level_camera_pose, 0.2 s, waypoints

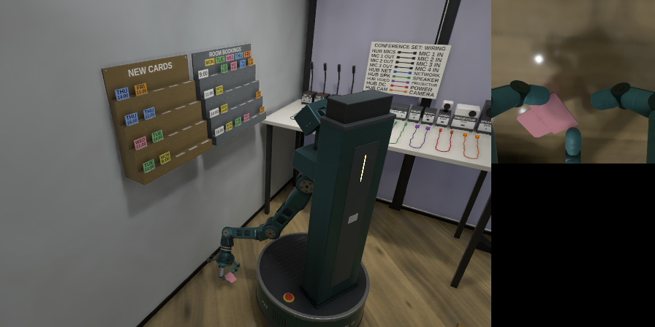R -118 1308 1180, 0 100 0, 29 0 96, 50, tips 0 -36 141, 25 15 137, -30 17 139. Base. Camera 1367, 0 46 89, 100 1 0
R470827545500600500529500596050t500500500i500500500m500500500 B500500500

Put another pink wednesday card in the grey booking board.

R471825545500600500529500596035t500504499i501500501m505497498
